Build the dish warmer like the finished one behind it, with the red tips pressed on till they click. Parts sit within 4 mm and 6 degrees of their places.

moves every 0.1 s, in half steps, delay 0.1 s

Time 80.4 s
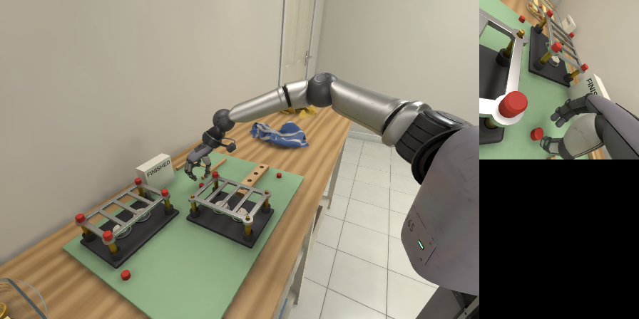C531 R464610408501600500405501470024t513521604i520557605m506558605r491534555e555542408

hold
R503514497
R503530497501500501500
R503544497
R501542499t500504500i500498501m500495500
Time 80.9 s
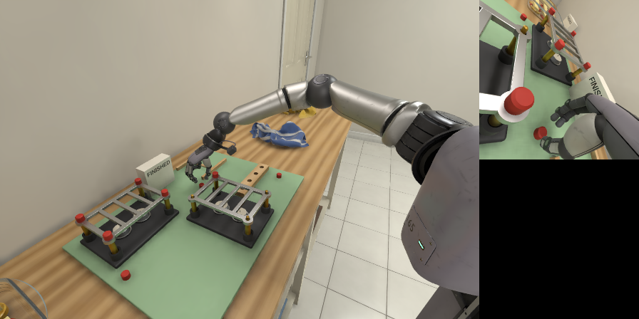C531 R464613408500600500405500470024t513521604i520557605m506558605r491534555e555543408

R501530499i500497501
R501516499t500505500i500496500m500494500
Rt500504500i500494500m500494500
Rt500504500i500494500m500494500
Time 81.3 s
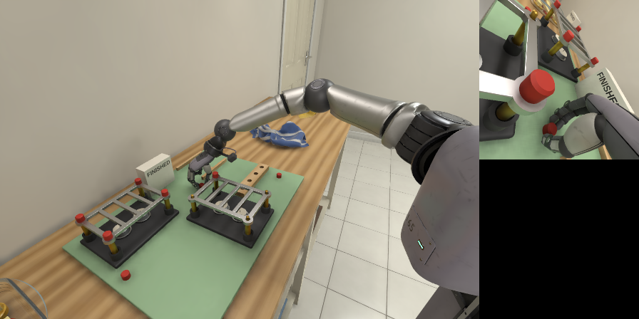C531 R464618408500600501405500470017t513524605i520555606m506553606r491534555e554546408

Rt499500500i500494500m500499500
Rt500504499i500498499m500498499
Rt501509497i499498498m499497498r500500498
Rt501511497i499498498m499496498
